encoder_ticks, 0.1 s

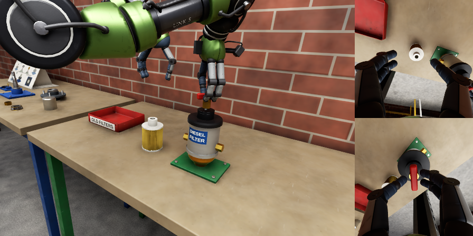R joints 11 20 92 39 -99 114, 596 -255 225, 0 0 -100, -41 -91 0, 26, tips 0 -23 145, 12 21 147, -12 21 147. L joints -22 21 94 24 -82 146, 578 -31 247, 0 0 -100, 49 -87 0, 70, tips 0 44 146, 12 -43 147, -12 -43 147. Torso joints 813. Camera 193 -616 343, 60 72 -34, 78 -63 5
2177,2274,3099,2495,919,3341,26,0,-23,145,12,21,147,-12,21,147,1793,2291,3117,2315,1112,3707,70,0,44,146,12,-43,147,-12,-43,147,813

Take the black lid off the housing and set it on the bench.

2177,2275,3099,2495,919,3341,18,0,-19,145,12,16,147,-12,16,147,1793,2291,3117,2316,1112,3706,70,0,45,145,12,-44,147,-12,-44,147,813
